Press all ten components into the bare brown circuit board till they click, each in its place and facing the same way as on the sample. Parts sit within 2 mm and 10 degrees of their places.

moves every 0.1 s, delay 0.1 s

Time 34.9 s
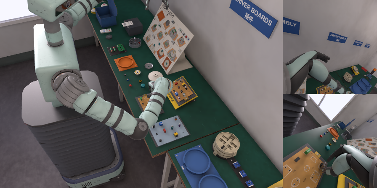C550 R512753465498600506464493593011t512523605i513556606m505537560e493708376 L516642504519545413402499479081t513510603i518411604m503411605e431660572

R503499488m500500502
R501502492
R500505497
R499507500
R499510500
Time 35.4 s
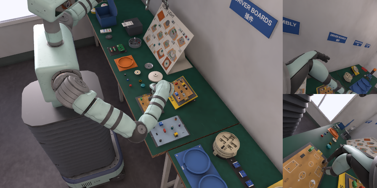C550 R513754462497600508464491593011t512523605i513556605m506537562e492708373 L516641503519545413402499479081t513510603i518411604m503411605e431660572

R500513499
R500515498
R500515498i500503501
hold
Ri499504502
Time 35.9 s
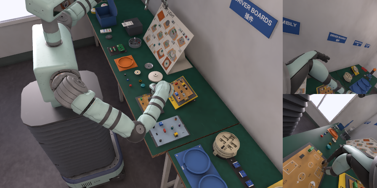C550 R513754463497599510464489593010t512523605i513553604m506537562e491709374 L515641503519545413402500479081t513510603i518411604m503411605e431660572

Ri499505503
R500513497t500501499i499504502
R500504497t501504499i500503501
R500495497t501508498i501498500m500500499
R500491498t501511497i501493498m500500497
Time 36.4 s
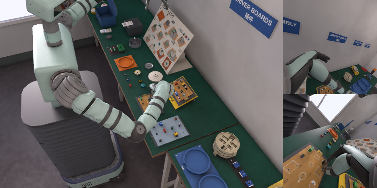C550 R513754462496600509464490593009t513525604i513555605m506537562e491709374 L516642504519545413402499479081t513510603i518411604m503411605e431660572

R499488497500502499500t501510498i501492498
R500489489501508496500i501494498m500500497
R502492479501516494500t499492502i499505502m500500502
R505496466500526490500
R508499456500535487500e470502452
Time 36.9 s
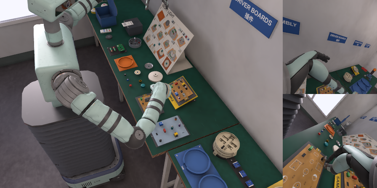C550 R515750455505599509481492598000t513532603i514550604m506537560e490706366 L516641504519545413402500479081t513510603i518411604m503411605e431660572

R509499452499539485500e463509458
R510499452496541485500e461516470
R511500453494542485500e463523485
R512500453492542486500e466527497
R513499453489542488500
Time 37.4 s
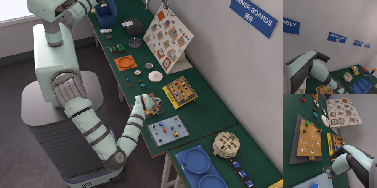C550 R522750429532594488551494586008t513525604i513554605m506537562e471712346 L516641503519545413402499479081t513510603i518411604m503411605e431660572

R513500454488541490500
R510503462489534492500
R507505473490525495500
R503505485493514498500
R501505494
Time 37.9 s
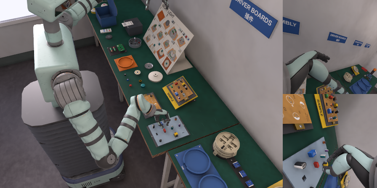C550 R527751408527585454590494542008t513525604i513554605m506537562e460725353 L516642503519545413402499479081t513510603i518411604m503411605e431660572

hold
R499501500
hold
hold
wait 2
R499504500
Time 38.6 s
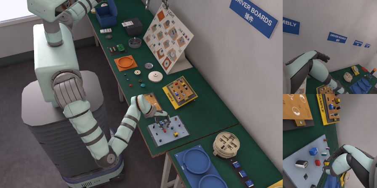C550 R527752407526584452591495541008t513525604i513554605m506537562e460726354 L516641503519545413402499479081t513510603i518411604m503411605e431660572

R499509500
R499512500
R499511500
R499508500
R499505500
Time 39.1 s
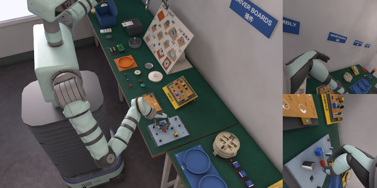C550 R527758408526584452591495541008t513525604i513554605m506537562e459726354 L516641503519545413402499479081t513510603i518411604m503411605e431660572

hold
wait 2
Rt500504500i500496500
hold
R499499500500501500500t500504500i500495500
Rt500504500i501495500
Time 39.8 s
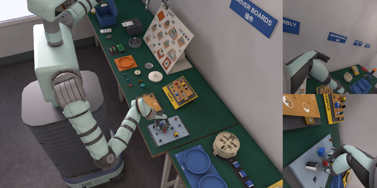C550 R527759408526584452591495541005t513527604i513552605m506537562e459727354 L516641503519545413402499479081t513510603i518411604m503411605e431660572

Ri501495500
Rt500504500i501495500
Rt500501499i500497499
Rt501505498i501494497m500500499
Rt501509497i501490496m500500497
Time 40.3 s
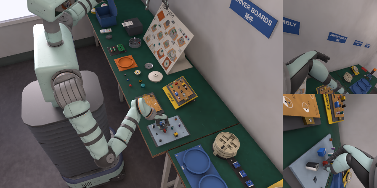C550 R527759408525584452592495540000t513530605i514548606m506537562e458727354 L516641503519545413402499479081t513510603i518411604m503411605e431660572

Rt501510496
R499496499t501510497m500500497
R499491499t501510497m500500497
R499486500i502490496e505497499
R499482500m500500497e506497500
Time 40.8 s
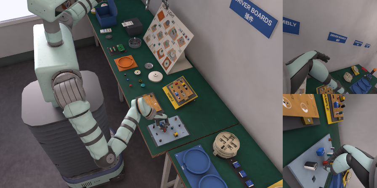C550 R527758408525584452592495540000t513531604i513547605m506537558e458727354 L516642503519545413402499479081t513510603i518411604m503411605e431660572

R497481504500496500500
R493484512500490500500
R488489523500481500500m500500498
R482495536500470500500
R477498545500462500500
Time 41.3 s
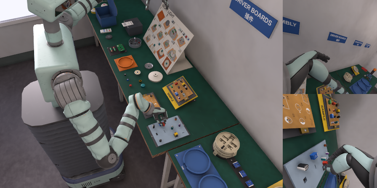C550 R525750413533584456584495554000t513530604i514547605m506537555e461724352 L516642503519545413402499479081t513510603i518411604m503411605e431660572

R475499548500458500500m500501498
R476499549501457500500
R476499549501457501500
R477499549501457501500e536473508
R478499549501457501500
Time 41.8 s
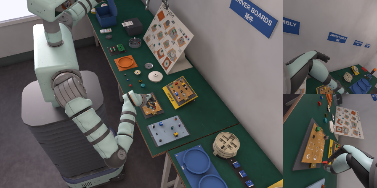C550 R513750441554583490523496597000t513530604i514546605m506538553e473714350 L516641503519545413402499478081t513510603i518411604m503411605e431660572

R481501543501462501500
R485503533501470501500
R490505521501481501500
R495506510500491500500
R498505502500497500500
